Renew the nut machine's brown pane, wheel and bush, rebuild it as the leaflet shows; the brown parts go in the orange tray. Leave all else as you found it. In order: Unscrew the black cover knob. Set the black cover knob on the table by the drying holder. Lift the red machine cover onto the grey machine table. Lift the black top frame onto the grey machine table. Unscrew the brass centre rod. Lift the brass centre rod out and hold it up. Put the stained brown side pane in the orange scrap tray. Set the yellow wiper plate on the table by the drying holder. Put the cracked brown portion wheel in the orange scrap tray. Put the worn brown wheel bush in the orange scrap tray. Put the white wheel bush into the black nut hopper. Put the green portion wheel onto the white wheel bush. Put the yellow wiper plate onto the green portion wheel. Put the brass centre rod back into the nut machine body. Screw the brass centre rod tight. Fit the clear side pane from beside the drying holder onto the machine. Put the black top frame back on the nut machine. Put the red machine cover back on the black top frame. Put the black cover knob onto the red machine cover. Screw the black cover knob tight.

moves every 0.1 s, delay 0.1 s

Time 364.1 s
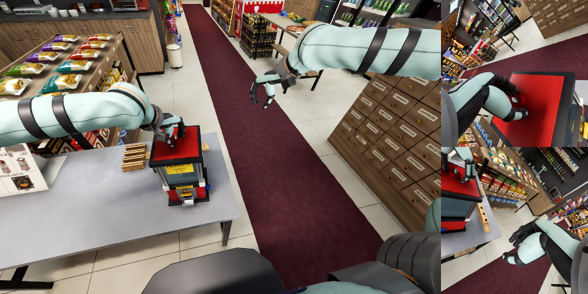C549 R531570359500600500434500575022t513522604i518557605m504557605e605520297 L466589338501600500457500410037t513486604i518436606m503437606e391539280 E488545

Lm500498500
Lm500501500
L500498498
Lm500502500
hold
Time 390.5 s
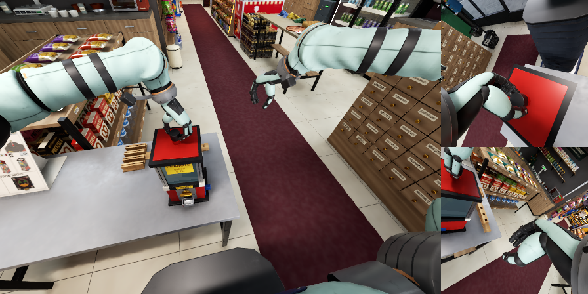C549 R531570359500600500434500575022t513522604i518557605m504557605e605520297 L466584337467594512412465532027t513481604i518441605m504442606e408536291 E488545

L497499497500557501500
L497499497500557501500
L496499497500558501500
L496499498500558501500
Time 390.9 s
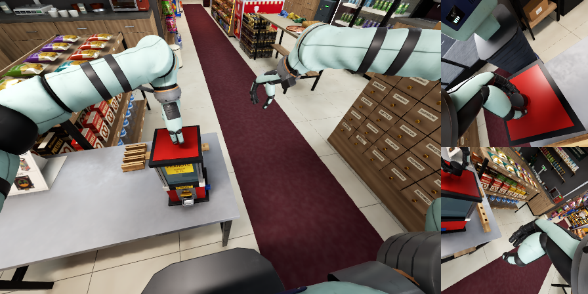C549 R531570359500600500434500575022t513522604i518557605m504557605e605520297 L465584337488593534469464588027t512481604i518441605m504442606e414540294 E488545

L496499499500557501500e507500502
L497499499500543500500e504495501
L498499499500520500500
hold
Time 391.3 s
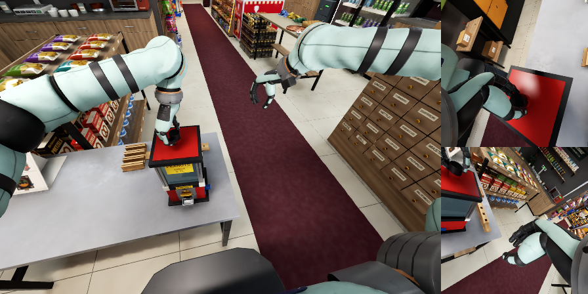C549 R531570359500600500434500575022t513522604i518557605m504557605e605520297 L465584337513594532534465587027t512481604i518442605m504442605e416539295 E488545

hold
L499499498501499500500t499490498i500506499m500504499
L500499498501498500500t500497500i500502500m500501500
L500499499501495500500t500501500i500499500m500499500
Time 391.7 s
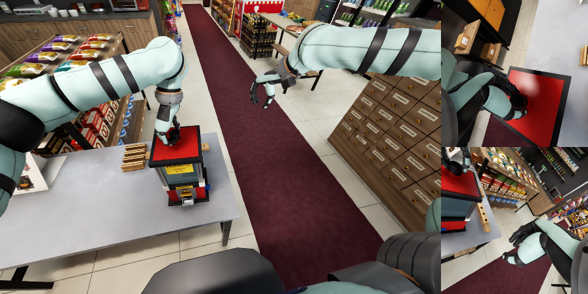C549 R531570359500600500434500575022t513522604i518557605m504557605e605520297 L465584337513594533535465587028t512482605i518442605m504442605e416539295 E488545

L500498499501489500500t500501500i500499500m500498500
L501499498500471500500t500501500i500498500m500498500
L502499498500453500500t500502500i500497500m500498500
L502498499500446500500t501504500i500495500m500495500
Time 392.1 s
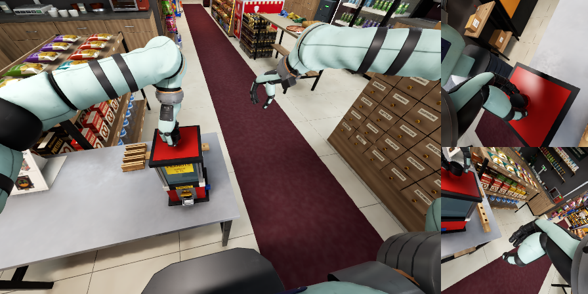C549 R531570359500600500434500575022t513522604i518557605m504557605e605520297 L465584337501594535505465593032t512484605i518439605m504440606e416538295 E488545

L501498500500445500500i499495500
L501498500500445499500t501501500i500498500
L501498500501445499500
L501498501501446500500
